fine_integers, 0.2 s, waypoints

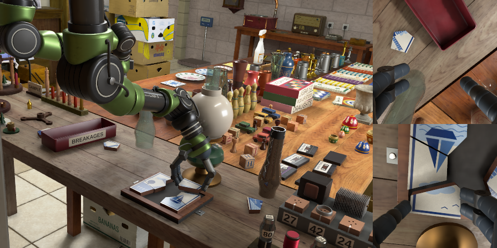R 428 -138 828, 0 0 -100, -57 82 0, 60, tips 0 -39 145, 12 39 147, -12 39 147. L 412 341 953, 0 0 -100, 46 89 0, 66, tips 0 42 145, 12 -41 147, -12 -41 147. Base. Camera -172 -964 1380, 53 78 -34, 84 -53 9
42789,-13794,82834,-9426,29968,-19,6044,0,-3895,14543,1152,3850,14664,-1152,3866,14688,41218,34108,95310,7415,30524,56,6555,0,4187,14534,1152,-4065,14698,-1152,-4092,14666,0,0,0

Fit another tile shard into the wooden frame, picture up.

42780,-13811,81581,-9413,29964,-23,4573,0,-2706,14415,1151,2856,14564,-1151,2869,14587,41184,34103,95329,7413,30520,43,6613,0,4210,14536,1151,-4097,14700,-1151,-4151,14665,-4,-1,-1
